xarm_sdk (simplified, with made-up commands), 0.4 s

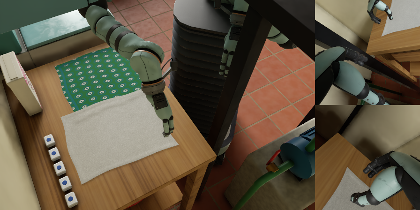R 494 -79 69, 0 0 -100, 80 59 0, 45, tips 13 10 105, 18 67 106, 3 68 105. L 276 52 144, 0 0 -100, -100 0 0, 81, tips 13 10 103, 18 -89 104, 3 -89 105. Camera 904 21 783, -54 -16 -83, -28 96 0
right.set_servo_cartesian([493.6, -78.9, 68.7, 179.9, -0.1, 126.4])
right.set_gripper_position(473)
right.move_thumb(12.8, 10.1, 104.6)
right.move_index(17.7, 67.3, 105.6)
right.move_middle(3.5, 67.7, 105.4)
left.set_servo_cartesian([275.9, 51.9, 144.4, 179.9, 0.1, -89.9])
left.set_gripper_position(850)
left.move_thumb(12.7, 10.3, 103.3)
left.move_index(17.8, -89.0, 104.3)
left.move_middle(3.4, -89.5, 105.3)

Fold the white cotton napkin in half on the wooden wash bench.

right.set_servo_cartesian([496.1, -62.0, 33.0, 179.8, -0.1, 130.4])
right.set_gripper_position(336)
right.move_thumb(12.8, 17.2, 104.2)
right.move_index(17.7, 60.9, 105.1)
right.move_middle(3.5, 60.5, 105.3)
left.set_servo_cartesian([275.8, 51.6, 144.4, 179.9, 0.1, -89.9])
